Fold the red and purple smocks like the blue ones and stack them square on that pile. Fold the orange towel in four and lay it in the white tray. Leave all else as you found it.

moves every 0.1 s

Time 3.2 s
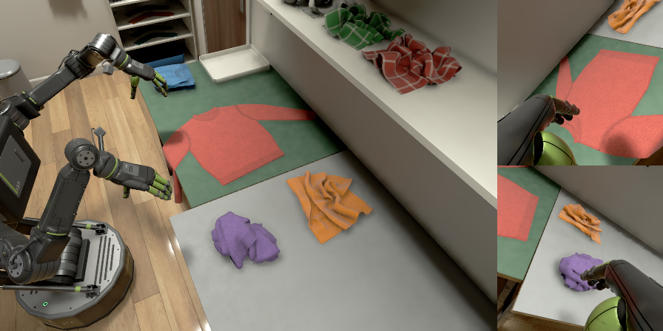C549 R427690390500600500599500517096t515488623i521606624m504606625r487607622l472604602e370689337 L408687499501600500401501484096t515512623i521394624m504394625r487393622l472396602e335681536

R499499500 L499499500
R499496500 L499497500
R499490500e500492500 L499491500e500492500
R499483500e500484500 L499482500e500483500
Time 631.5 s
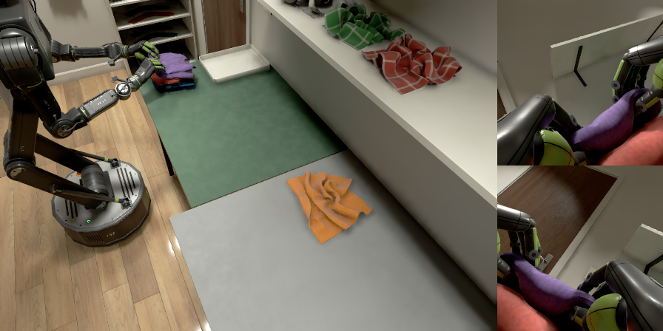C549 R395720592556548568530412537000t518544624i520563625m500553628r487550622l472552609e313721494 L386720616587548486453588507006t515468625i521447626m503447627r487451622l472451609e260714619

R494504497 L494504497500500499500
R497501498501499500500 L496502498
hold
R500499499500500500500
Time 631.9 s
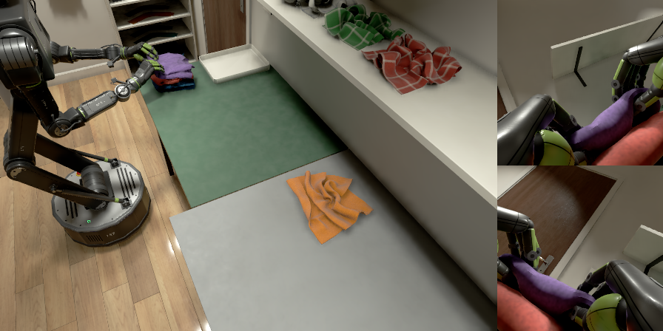C549 R394721592555547569530412536000t518544624i520563625m500553628r487550622l472552609e310720495 L385721615587547486454588508006t515468625i521447626m503447627r487451622l472451609e259715617

L500498498
hold
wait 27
Rt501527486i500486495m504487493r500502500l500502500 Lt504465485i499520491m501509494r500499500l500498500
R500498499t499507495i500496498m503500497r499512502l497510501e503501497 L500498499t501484494i500503498m501496498r499489501l498489501
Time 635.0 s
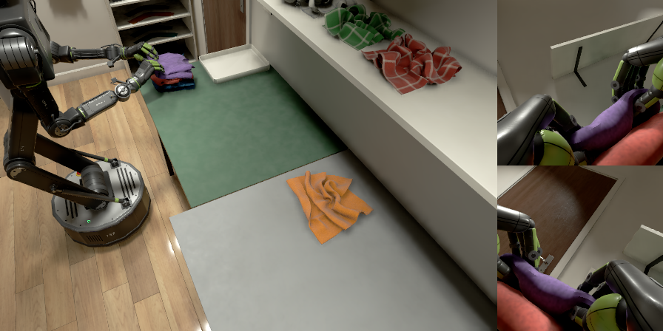C549 R394721592556547569530412537000t518544624i520563625m500553628r487550621l472552609e310720495 L385721615587547486454588508006t515468625i520446626m503447627r487450623l472451609e259715617

R500497499t497483500i501508500m503515498r500522501l499520501e505501496 L500497499t500506499i501485500m501485499r499480500l499477501
R500497499t496475500i501512500m502518498l500521500e504501497 L500496499t500515500i501480500m501481500r500479499l500476500
R500497499t496473501i501513501m502516498r501510499e503500498 L500496499t500518500i500479498m501483499r501485499
R500496499t499485500i500507501m501511499r501507499l502508499e504500497 L500497499t500514500i500489498r501491499l502492499
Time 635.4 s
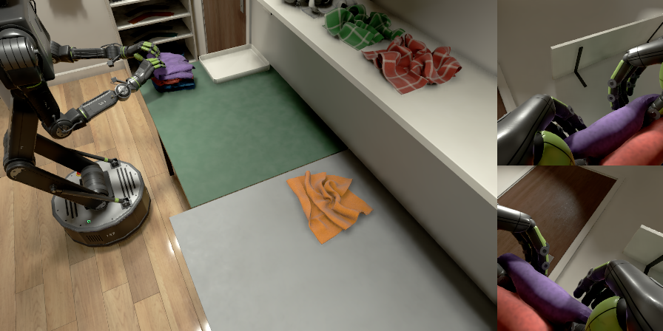C549 R395720592555547569530412537035t515522624i521574625m503571626r487571622l471575610e312721493 L385720615587547486454588507036t515479624i521427626m504428626r487428622l471426610e259715618

R500496499t500496500i500501500m501505499e504500498 L500497499t500504500i500497499m500497499l501496499
R500497500m500502500e503500498 L500497499t500501500i500502500
R500497500 L500496499
R500497499 L500496499t500499500
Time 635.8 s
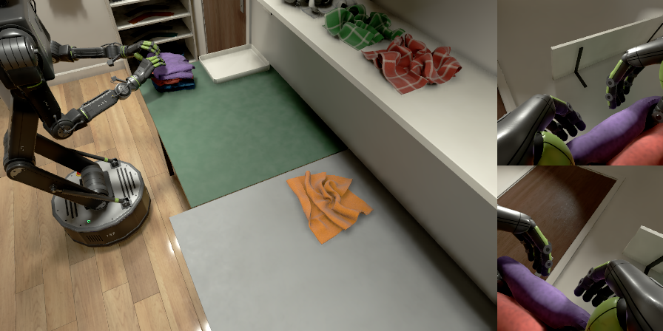C549 R395719592556547569530412537043t515518624i521575625m504576625r488575622l473578609e313721492 L386719615587547486454588507043t515483624i521425625m504424625r487424622l472422609e259714619

R500496499 L500497499
L500497499
R500497499 L500496499
hold
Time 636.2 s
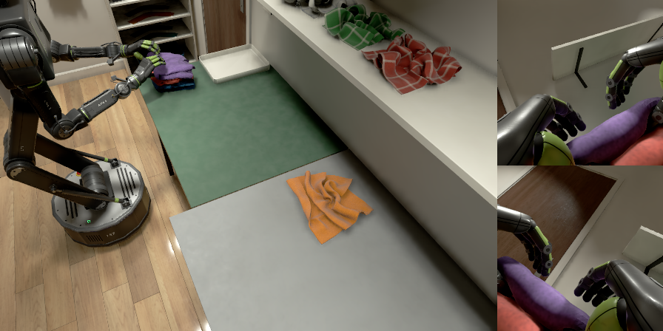C549 R395718592556547569530412537042t515518624i521575625m504576625r488576622l473578609e314721492 L386718615587547486454588508043t515482624i521425625m504424625r487424622l472422609e259714619

R500498499
R499498499 L499498499
R499498499
hold
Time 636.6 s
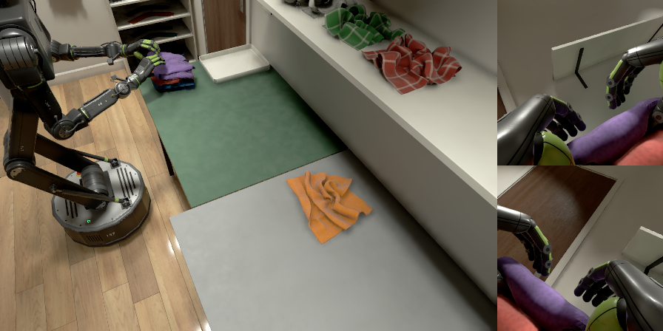C549 R395718592556547569530412537042t515518624i521575625m504576625r488576622l473578609e314721492 L386718615587547486454588508043t515482624i521425625m504424625r487424622l472422609e259714620

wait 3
L500499499
hold
L500499499
hold
hold
R496499498 L496499498
R492500496 L492500496
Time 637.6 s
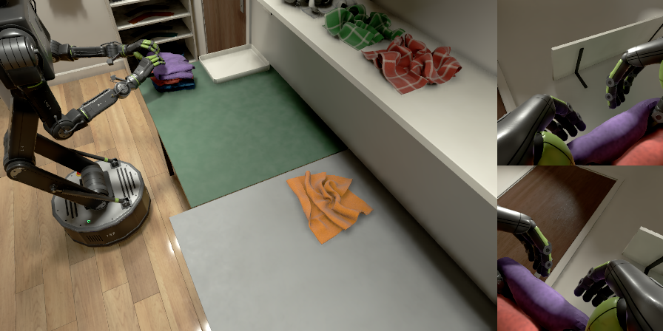C549 R394718592555547569530412537042t515518624i521575625m504576625r488576622l473578609e314721491 L385718615587547486454588507043t515482624i521425625m504424625r487424622l472422609e259714619

R488500494 L488500495
R485500493 L485500494
R484501493 L484500493
R485500492 L484500493
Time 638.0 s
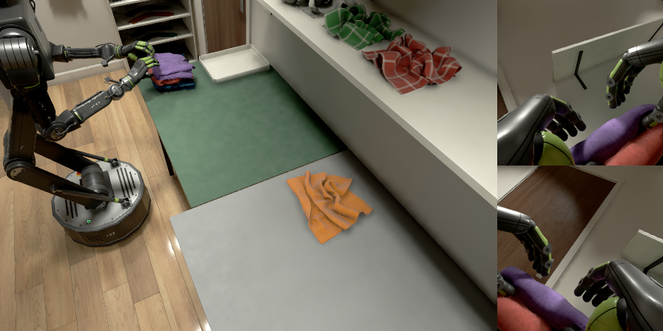C549 R388719589556547569530412537042t515518624i521575625m504576625r488576622l473578609e308720489 L379719613587547486454588508042t515482624i521425625m504424625r487424622l472422609e253714617

R485500492 L484500494
R485499492 L484499493
R485499493500500501500 L485499493500500501500
R485499493499500501500 L485499494
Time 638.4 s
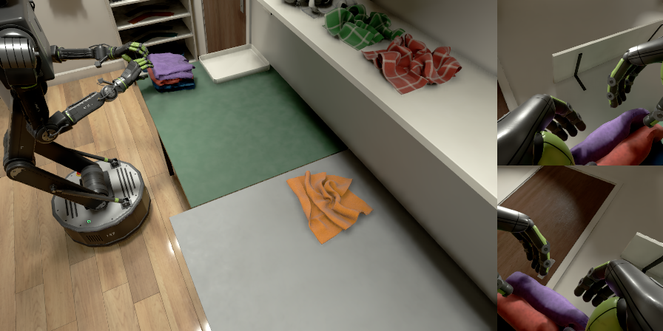C549 R381719586555548568530412537042t515518624i521575625m504576625r488576622l473578609e301719487 L372719610587548486453588508042t515482624i521425625m504424625r487424622l472422609e246713615

R486499493 L486499494500500501500
R488499493499500501500 L488499494500500502500
R492498495499500501500 L492498496
R495499497499500501500 L494499497500500501500
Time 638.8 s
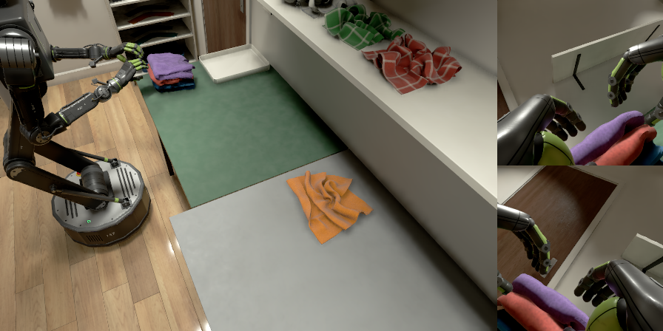C549 R376718584555549567531413538042t515518624i521575625m504576625r488576622l473578609e297718483 L367719609586549486451587507042t515482624i521425625m504424625r487424622l472422609e240711615

R498499498
hold
R500500499
hold
L500499499
hold
R501500500
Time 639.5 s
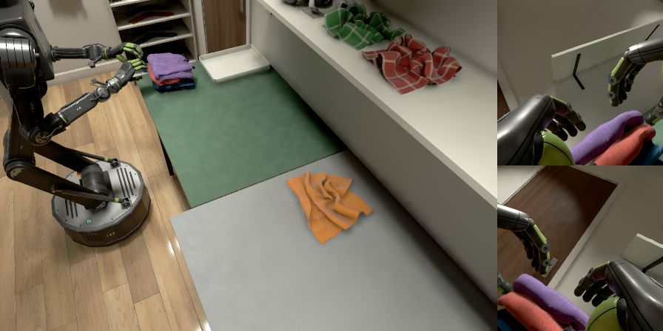C549 R376718584555550567532413539042t515518624i521575625m504576625r488576622l473578609e296718482 L366719608586550486451587507042t515482624i521425625m504424625r487424622l472422609e240711615

R501501500
hold
hold
hold
R501492499498500502500 L500493499501499503500
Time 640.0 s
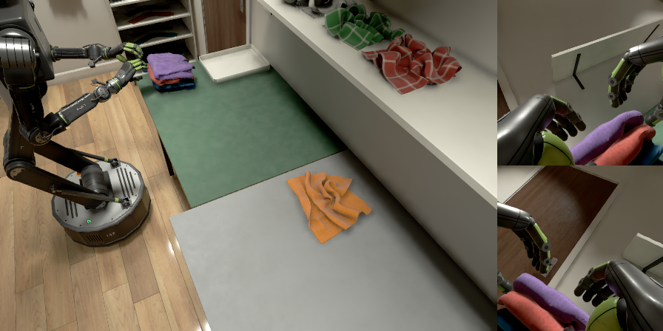C549 R376719584555550567532413539042t515518624i521575625m504576625r488576622l473578609e296718483 L366719608586550486451587507042t515482624i521425625m504424625r487424622l472422609e239711615

R502484498495501504500 L499485500502498506500
R504477496493501506500 L499477501502497510500
R504473495491502508500 L500472501501496512500
R504473494490502508500e558497488 L500472501501495513500
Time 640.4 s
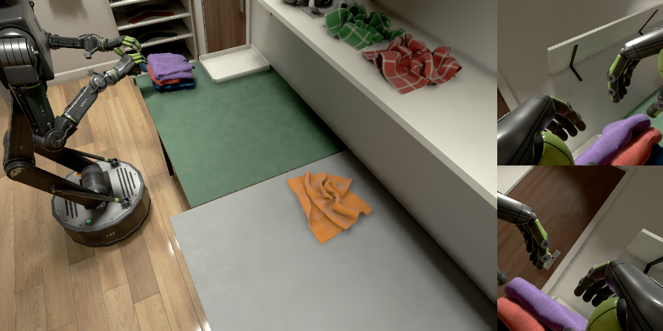C549 R377710583551561561540421546042t515518624i521575625m504576625r488576622l473578609e315719474 L366710609579561491439579507042t515482624i521425625m504424625r487424622l472422609e240701633

R504474494489501509500e552495498 L499474502502495514500
R505477493489501509500e542495508 L499477504502496514500e525460545
R505480493490501509500e535495514 L500480504501496514500e526466534
R507481493490501509500 L502481504501496514500
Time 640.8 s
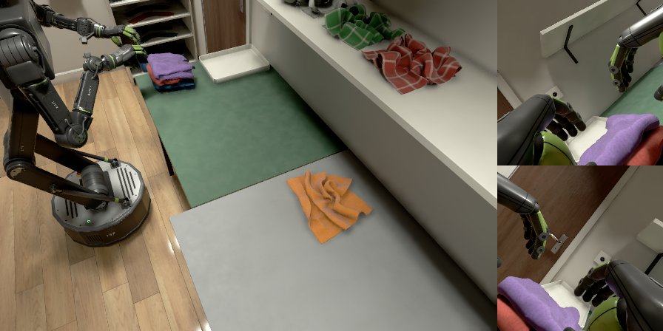C549 R378701580542576549550435557042t515518624i521575625m504576625r488576622l473578609e335717476 L365700610565576497424565503042t515482624i521425625m504424625r487424622l472422609e250684653

R510481494489501509500 L505481505501497514500
R514482495489501509500 L508482506500498514500
R517483495490501509500 L510483507500498514500
R519484496490501509500 L512484507500497514500
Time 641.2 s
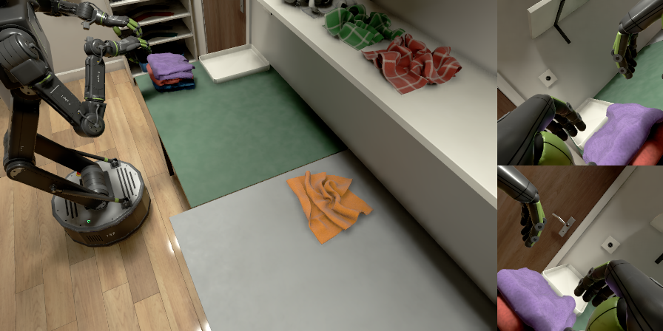C549 R384694578532588536559452565042t515518624i521575625m504576625r488576622l473578609e350713486 L368694614547588500412547500042t515482624i521425625m504424625r487424622l472422609e263677659

R521485496489501509500 L513485508500497513500
R523486496489501509500 L515486509500498513500
R524488496490501509500e534475516 L517487510500498514500
R523491496491501509500e533473507 L516489509500499513500
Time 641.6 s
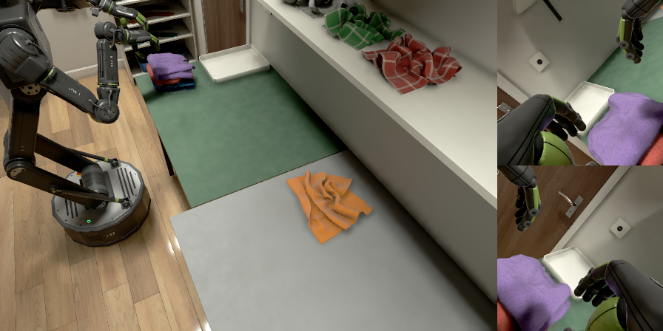C549 R393689576519596520565472571042t515518624i521575625m504576625r488576622l473578609e364704496 L374689619527596501404527496042t515482624i521425625m504424625r487424622l472422609e279673661

R522492496492501508500e526477506 L515492508500499511500
R517494497495501505500 L511494506500499507500
R511496498497500503500 L507496504499499505500
R504497498498500502500 L503497502
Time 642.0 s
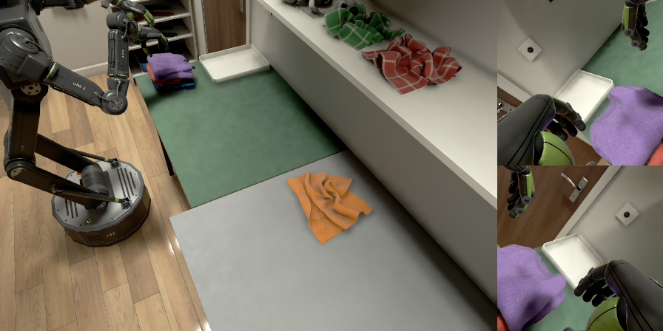C549 R401687575510599511567485572042t515518624i521575625m504576625r488576622l473578609e372696498 L379686622514599501401514495042t515482624i521425625m504424625r487424622l472422609e288670660

hold
hold
R500499499
hold
B500497501
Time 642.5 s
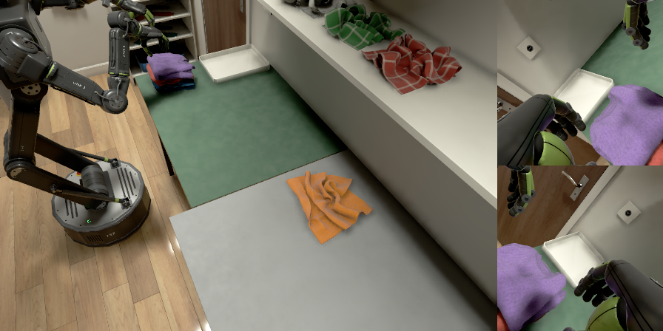C549 R401686575509599510568486572042t515518624i521575625m504576625r488576622l473578609e372696499 L379686622514599500401514495042t515482624i521425625m504424625r487424622l472422609e288670660

B499493502
B498488503
B498482504
B498476505
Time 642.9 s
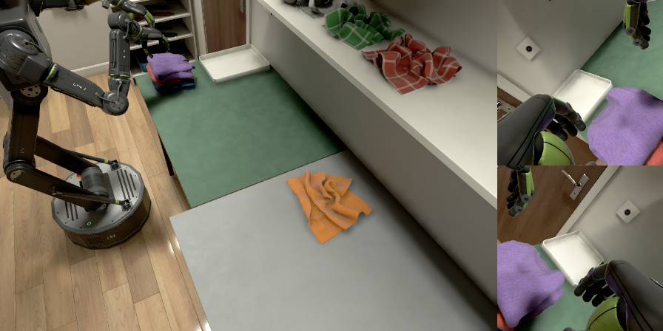C549 R402686571509599510567486573042t515518624i521575625m504576625r488576622l473578609e374696494 L380686619514599500401514494042t515482624i521425625m504424625r487424622l472422609e289670655

B497472506
B496468507
B495463508
B495458509
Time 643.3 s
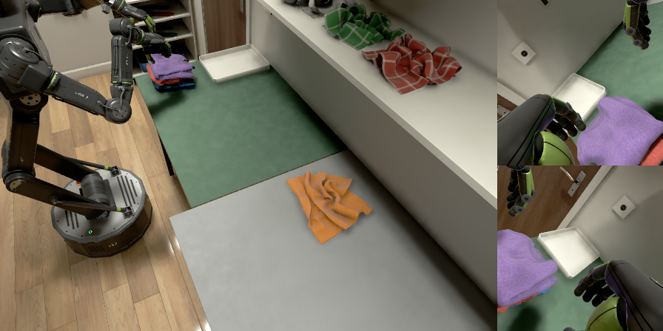C549 R406687560509599510565486574042t515518624i521575625m504576625r488576622l473578609e380696483 L383686607514599501401514491042t515482624i521425625m504424625r487424622l472422609e291670642

B495455510
B495451511
B495447512
B494443513
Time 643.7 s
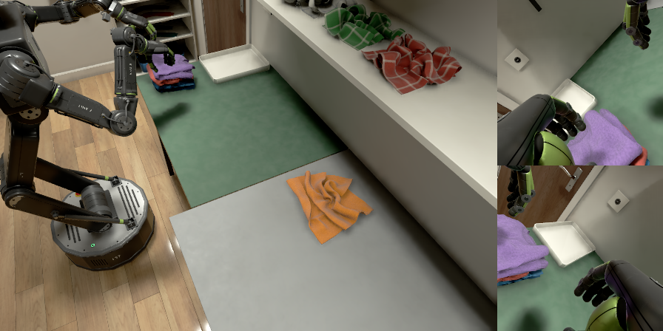C549 R413686544509599511563486577042t515518624i521575625m504576625r488576622l473578609e389696466 L387686590514599501402514488042t515482624i521425625m504424625r487424622l472422609e295670621

B493440514
R499499498 B493438514
B493436514
B493434514
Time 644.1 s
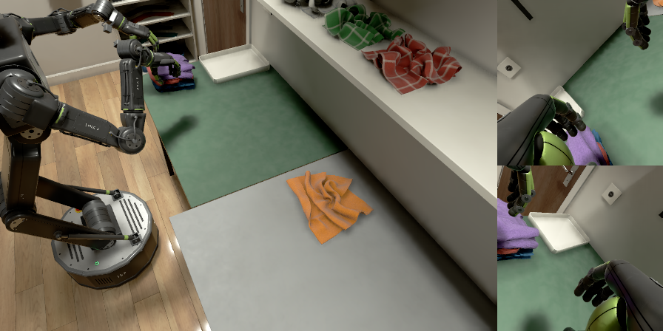C549 R421686523508599511559486579042t515518624i521575625m504576625r488576622l473578609e401696445 L394686568514599502402514484042t515482624i521425625m504424625r487424622l472422609e300670596

B493433515
B493431516
B493430516
B493430516
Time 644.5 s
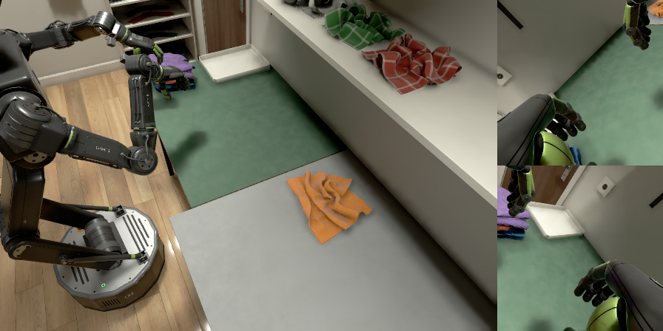C549 R432687501508599511556486582042t515518624i521575625m504576625r488576622l473578609e415696422 L403686545514599503403514479042t515482624i521425625m504424625r487424622l472422609e307670568

B493431515
B493431515
B493431515
B493432515
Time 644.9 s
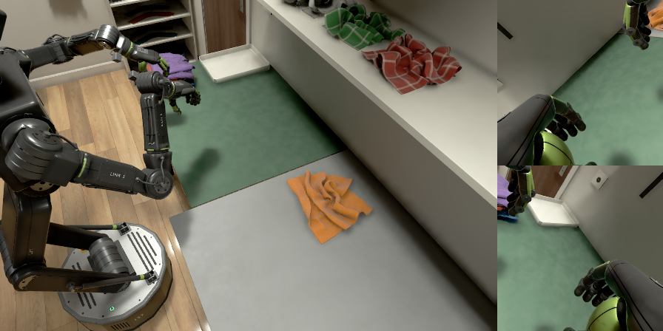C549 R444687479507599512552486585042t515518624i521575625m504576625r488576622l473578609e431696399 L413686521514599503404514475042t515482624i521425625m504424625r487424622l472422609e317670540

B493435515
B493437515
B493438514
B493441513
